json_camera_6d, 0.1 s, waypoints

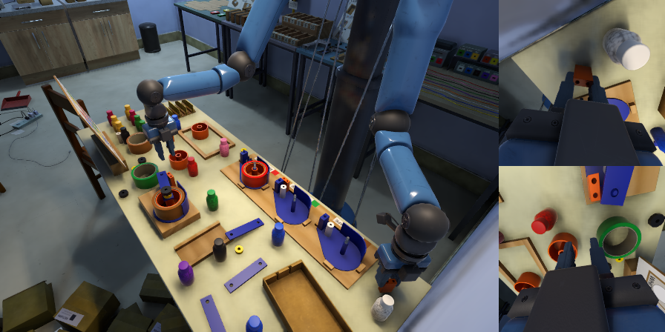R -281 -42 953, 1 75 66, -78 41 -46, 28. L 339 278 690, 0 75 66, -100 4 -4, 27. Base. Camera 694, 0 -75 -66
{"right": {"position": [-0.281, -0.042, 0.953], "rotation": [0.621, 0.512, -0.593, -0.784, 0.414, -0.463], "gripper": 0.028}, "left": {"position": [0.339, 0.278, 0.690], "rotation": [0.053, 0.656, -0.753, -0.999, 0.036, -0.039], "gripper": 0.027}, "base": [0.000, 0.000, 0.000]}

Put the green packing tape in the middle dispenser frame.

{"right": {"position": [-0.332, -0.024, 0.973], "rotation": [0.626, 0.512, -0.588, -0.780, 0.413, -0.471], "gripper": 0.028}, "left": {"position": [0.339, 0.277, 0.689], "rotation": [0.046, 0.656, -0.754, -0.999, 0.030, -0.035], "gripper": 0.001}, "base": [0.001, 0.000, 0.000]}
